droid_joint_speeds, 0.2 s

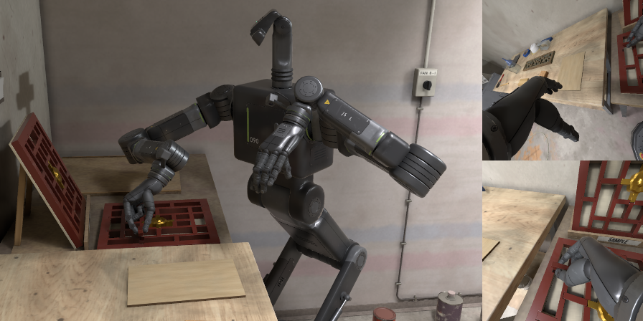R joints 64 32 -73 116 25 -87 126, 509 -45 907, 29 51 -81, 79 -60 -10, 1, tips 15 36 124, 16 58 125, 7 45 62, -10 42 56, -22 41 51. L joints 77 69 -38 142 80 -104 63, 339 256 1080, 0 0 -100, -100 0 0, 96, tips 15 12 123, 21 -106 124, 4 -106 125, -13 -107 122, -28 -104 102. Torso joints 275. Base. Camera 1240 1021 1497, -69 -66 -30, -70 72 2

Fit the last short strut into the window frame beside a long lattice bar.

[-0.01, -0.03, -0.07, -0.06, -0.06, 0.08, -0.01, 1.00, 0.000, 0.000, 0.000, 0.000, 0.000, 0.000, 0.000, 0.000, 0.000, 0.000, 0.000, 0.000, 0.000, 0.000, 0.000, 0.00, 0.01, 0.00, 0.00, 0.00, 0.00, -0.01, 0.00, 0.000, 0.000, 0.000, 0.000, 0.000, 0.000, 0.000, 0.000, 0.000, 0.000, 0.000, 0.000, 0.000, 0.000, 0.000, -0.001, 0.000, 0.000, 0.00]
